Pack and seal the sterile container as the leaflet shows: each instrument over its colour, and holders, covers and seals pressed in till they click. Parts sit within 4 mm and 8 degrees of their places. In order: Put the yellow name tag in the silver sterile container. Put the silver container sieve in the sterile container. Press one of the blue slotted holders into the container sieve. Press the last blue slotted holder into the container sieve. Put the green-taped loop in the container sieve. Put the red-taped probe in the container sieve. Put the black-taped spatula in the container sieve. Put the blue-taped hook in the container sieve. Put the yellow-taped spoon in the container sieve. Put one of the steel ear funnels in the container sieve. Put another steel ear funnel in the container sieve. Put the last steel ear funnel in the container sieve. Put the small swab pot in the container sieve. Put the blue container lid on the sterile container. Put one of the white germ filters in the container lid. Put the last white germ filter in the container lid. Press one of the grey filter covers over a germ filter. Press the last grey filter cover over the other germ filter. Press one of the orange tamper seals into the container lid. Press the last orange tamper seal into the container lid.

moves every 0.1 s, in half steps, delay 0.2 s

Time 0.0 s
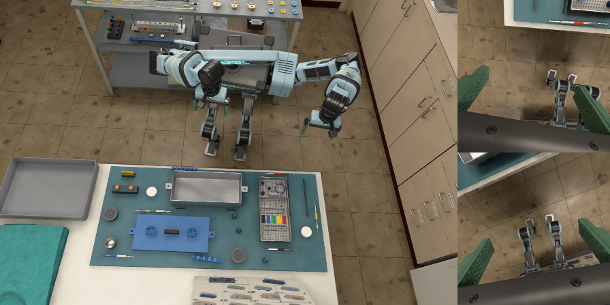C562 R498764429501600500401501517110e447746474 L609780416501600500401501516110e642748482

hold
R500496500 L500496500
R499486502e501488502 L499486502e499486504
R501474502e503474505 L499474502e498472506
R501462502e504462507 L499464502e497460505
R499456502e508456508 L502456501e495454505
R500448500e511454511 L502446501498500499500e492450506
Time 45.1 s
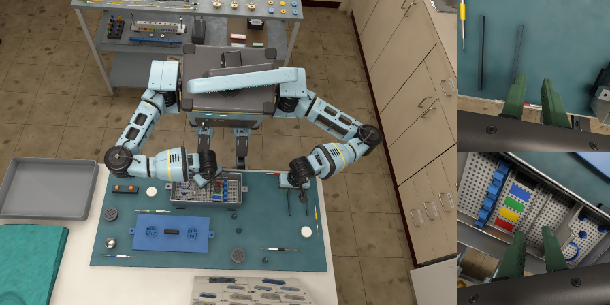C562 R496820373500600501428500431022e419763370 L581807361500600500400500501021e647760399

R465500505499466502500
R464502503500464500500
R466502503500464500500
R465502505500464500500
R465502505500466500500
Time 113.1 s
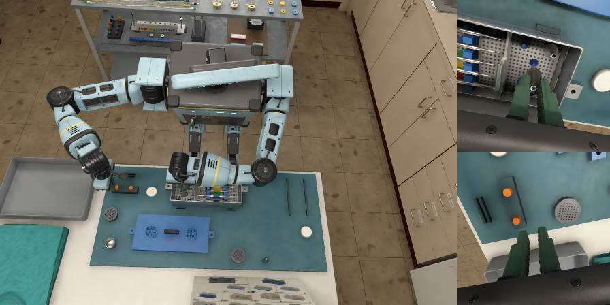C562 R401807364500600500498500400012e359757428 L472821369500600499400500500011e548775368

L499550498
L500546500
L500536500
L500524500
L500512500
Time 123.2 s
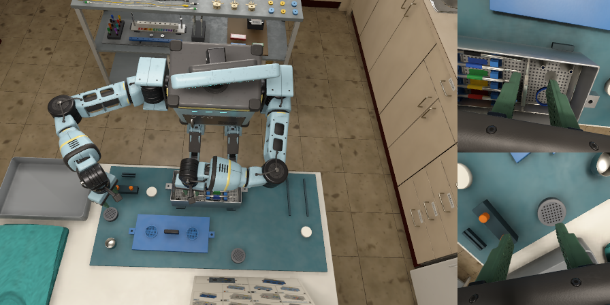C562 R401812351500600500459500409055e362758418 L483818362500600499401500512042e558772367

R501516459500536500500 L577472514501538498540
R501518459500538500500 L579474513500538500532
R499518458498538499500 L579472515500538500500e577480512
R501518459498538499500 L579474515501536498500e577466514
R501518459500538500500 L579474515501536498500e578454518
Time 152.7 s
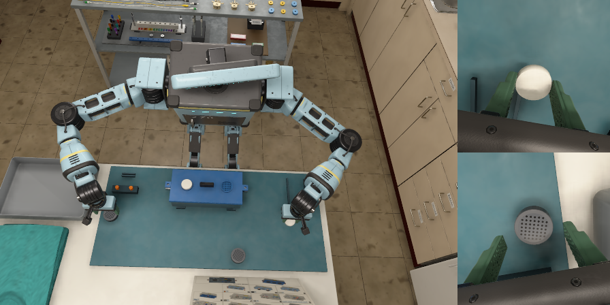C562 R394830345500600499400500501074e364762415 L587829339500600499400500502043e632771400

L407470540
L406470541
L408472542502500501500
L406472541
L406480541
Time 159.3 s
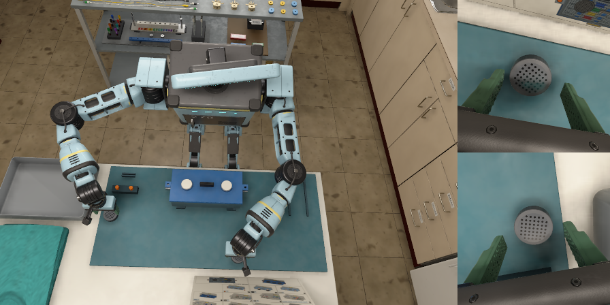C562 R394830345500600499400500501074e364761414 L532834304500600500400500502074e575774367

L499526502
L498512499
hold
hold
L502500501500500500474
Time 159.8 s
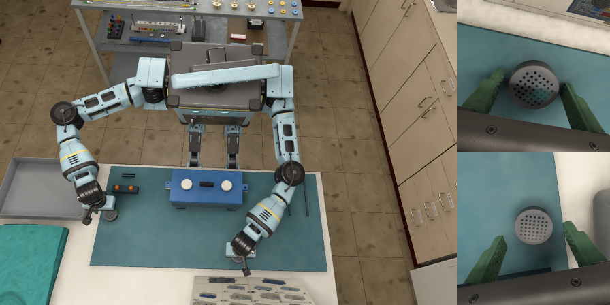C562 R394830345500600499400500501074e364761414 L533842304500600500400500501074e575777368

hold
L500500500
hold
L500496500
L499480504
L497462512
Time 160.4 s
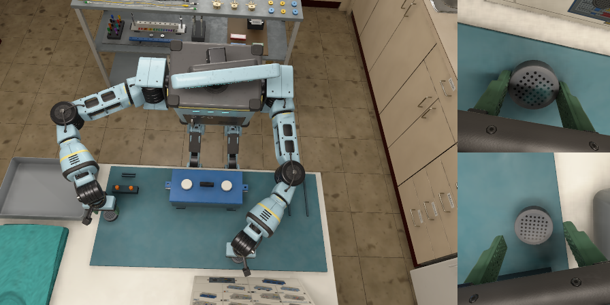C562 R394830345500600499400500501074e364761414 L533842304500600500400500501058e575777368

L493456533
L489460557
L484458576e554486508
L483454587
L482454590
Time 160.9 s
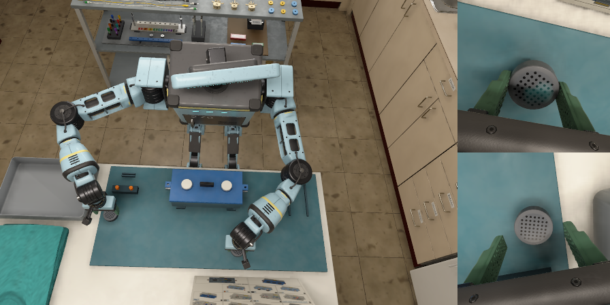C562 R394830345500600499400500501074e364761414 L531833311500600499400500501058e582775369

L480454590
L480456590
L482458590502498499500
L479464594e514488504
L478472598e508490502
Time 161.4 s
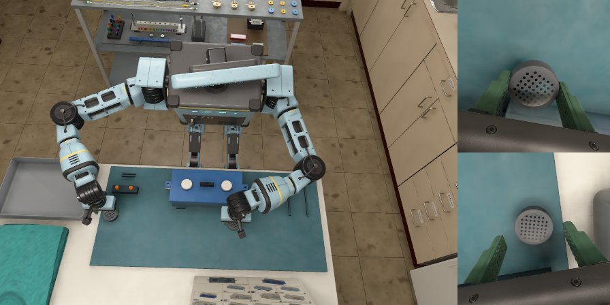C562 R394830345500600499400500501074e364761414 L526821334500600499400500501058e593772371

L480480600e502498501
L480490598e496504499
L482500582e492508498
L486508560504500501500e490510497
L491508535
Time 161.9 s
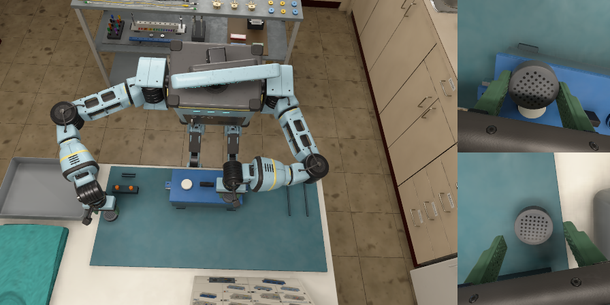C562 R394830345500600500400500501074e364761414 L521814358500600499400500501058e595770372

hold
L499500502
hold
hold
L499506504508500500500
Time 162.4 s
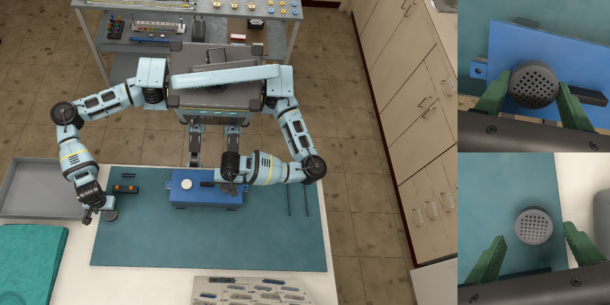C562 R394830345500600499400500501074e364761414 L518815368500600500400500501058e594772371

L500512508519500499500
L499514510525498500500
L499514510523498500500
L500516508513500499500
L499520504
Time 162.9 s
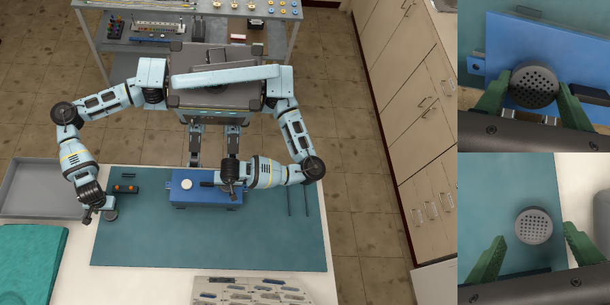C562 R394830345500600499400500501074e364761414 L518817370500599512400500500058e594774372

L500514506
L501506511
L502504509492500500500
L503506505485500500500
L499508504484500500500
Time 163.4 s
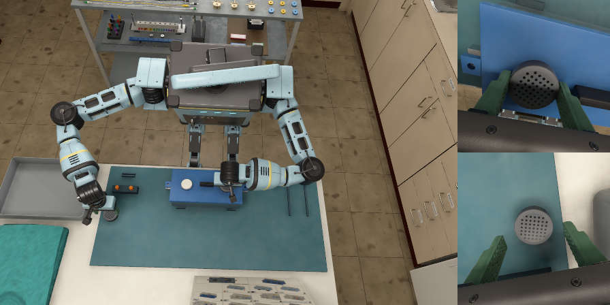C562 R394830345500600499400500501074e364761414 L518821372500599516400500500058e594777372

L497508503485500500500
L498508501487500501500
L500506500491500502500
hold
L500506500500500500500
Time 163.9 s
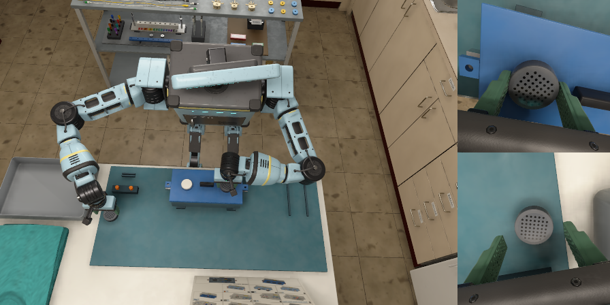C562 R394830345500600499400500501074e364761414 L518822372500600502400500500058e594776372

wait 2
L500512500
L500518500
L500524500
L500528500
hold
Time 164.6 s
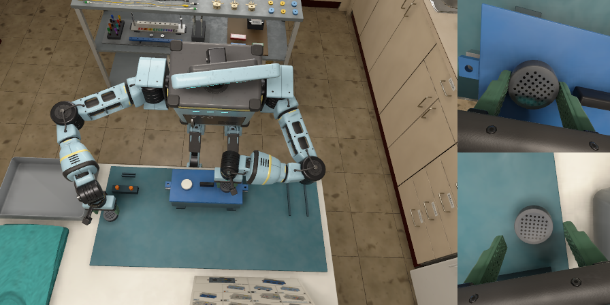C562 R394830345500600499400500501074e364761414 L518822372499600499400499500058e595777373

hold
L500520500
L500512500
L500508500
L500504500
hold
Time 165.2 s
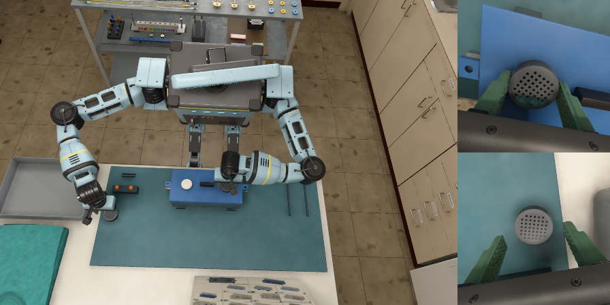C562 R394830345500600499400500501074e364761414 L518822372499600499400499500058e595777373

hold
L500504500502500499510
hold
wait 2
L500486500500500500500
L502462501
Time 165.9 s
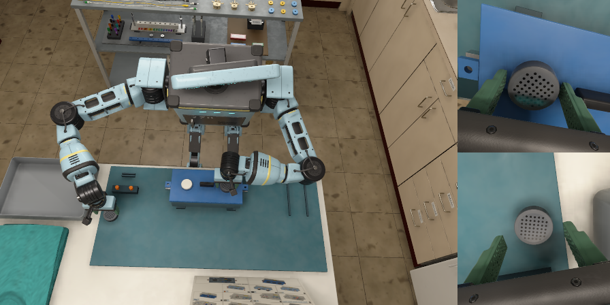C562 R394830345500600499400500501074e364761414 L518822372500600500400500500068e594777373

L515450498e513468499
L539456494e537466510
L565468490
R502502501502500501500 L587484490
R500500500 L599492487
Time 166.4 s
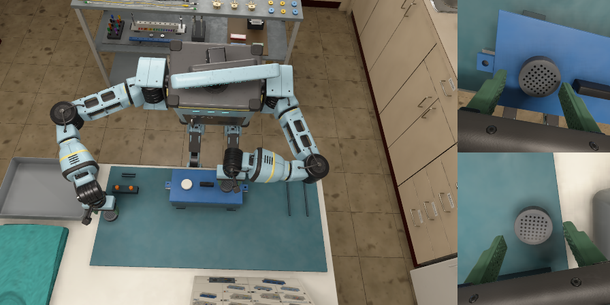C562 R394830345500600499400500501074e364761414 L520814372500600500400500500068e598771373

L603496486
L605494484500502500500
L605494486
L605494484
L605494484
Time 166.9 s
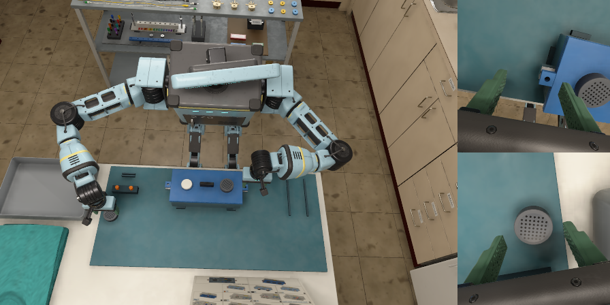C562 R394830345500600500400500501074e364761414 L549810368499600500400499501068e622768388

L604492484e554476576
L604494484
L605494484
L605494484
L597494486
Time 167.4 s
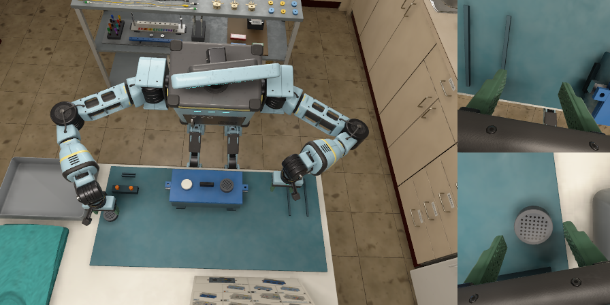C562 R394830345500600500400500501074e364761414 L577808364499600500400499501068e639763410

L577496489
L552496493499502498500
L522498495
hold
L500500500
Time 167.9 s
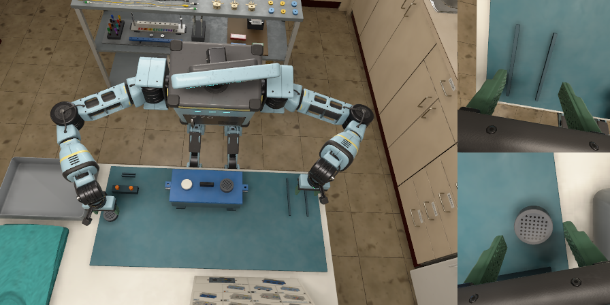C562 R394830345500600500400500501074e364761414 L600807362499600500400499501068e645761424

L500500500
hold
hold
L500498500
hold
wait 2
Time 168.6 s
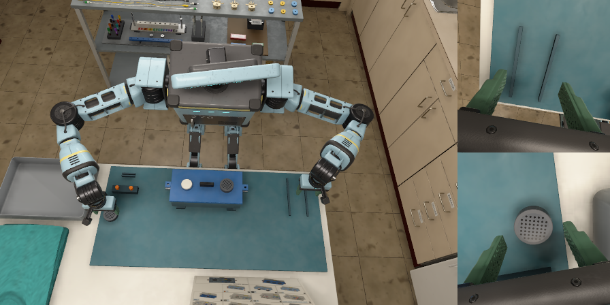C562 R394830345500600500400500501074e364761414 L601807361500600500400500502068e645761424

R501518502
R501536504
R501544504
R501540502
R501534502
R500524500
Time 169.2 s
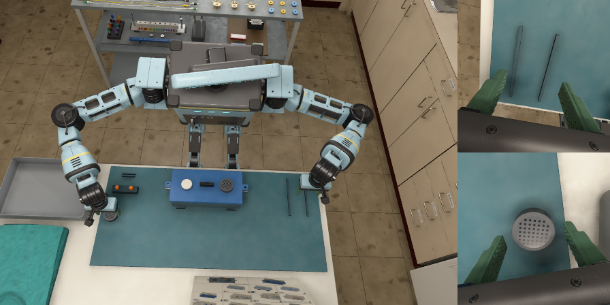C562 R394835345500600500400500501074e364763414 L601807361500600500400500502068e645761424

R500512500
hold
hold
R500500500500500500474
hold
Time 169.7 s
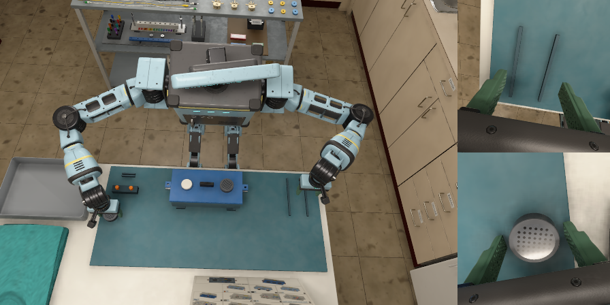C562 R394842346500600500400500501074e365765413 L601807361500600500400500502068e645761424

hold
hold
R500496500
R504480501
R512462503
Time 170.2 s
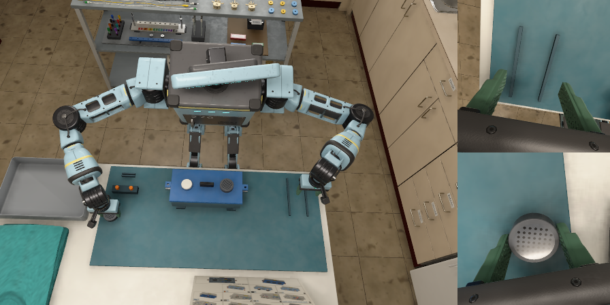C562 R394842346500600500400500501058e365765413 L601807361500600500400500502068e645761424

R536460512
R561466520
R582466526500500500500
R592464528
R596462529e516490469
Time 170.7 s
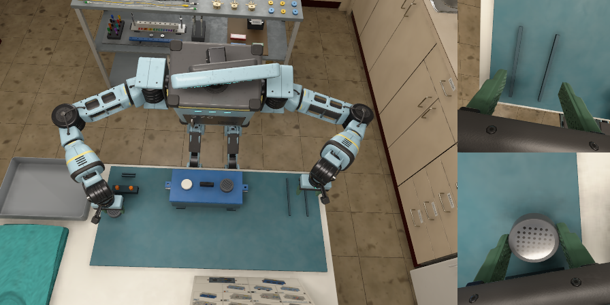C562 R402834348500600500400500501058e364763413 L601807361500600500400500502068e645761424

R598462530e517486465
R597462532e526488457
R597464532e531492452
R596464529e534490451
R596466529e544490443
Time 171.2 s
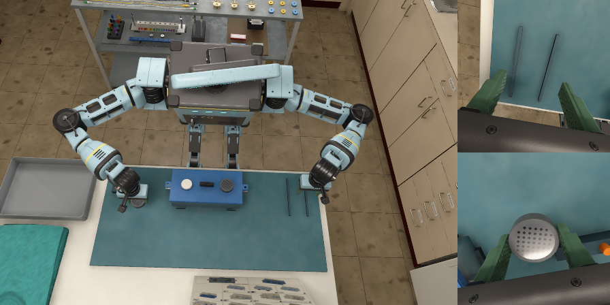C562 R425825355500600500400500501058e369761405 L601807361500600500400500502068e645761424

R598468530e551488441
R599474532e562490438
R601480531501500498500e570492438
R601492533e572498440
R584502526
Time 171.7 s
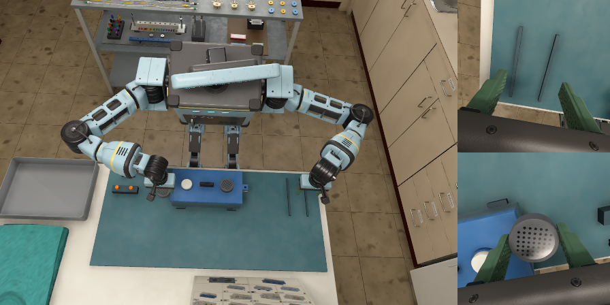C562 R454815364499600500400499501058e382758389 L601806361500600500400500502068e645760424

R563508519
R534506511
hold
R500500500
hold
